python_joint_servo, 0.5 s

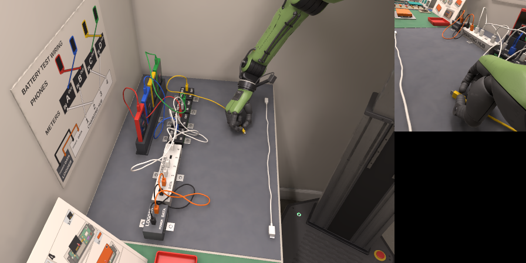R joints -48 41 58 40 72, 96 -460 7, 22 38 -90, 93 -36 8, 0, tips 18 37 106, 19 57 107, 7 43 74, -10 40 66. Torso joints 896. Base. Camera 838 -174 824, -58 -37 -73, -54 84 0
arm.servo_j([-0.834, 0.715, 1.005, 0.698, 1.248])
arm.gripper.move(0.000)
arm.move_thumb(0.018, 0.037, 0.106)
arm.move_index(0.019, 0.057, 0.107)
arm.move_middle(0.007, 0.043, 0.074)
arm.move_ring(-0.010, 0.040, 0.066)
torso.move(0.896)
base.move(0.000, 0.000, 0.000)

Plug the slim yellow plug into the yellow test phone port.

arm.servo_j([-0.815, 0.714, 0.993, 0.688, 1.262])
arm.move_index(0.018, 0.058, 0.108)
arm.move_middle(0.006, 0.043, 0.073)
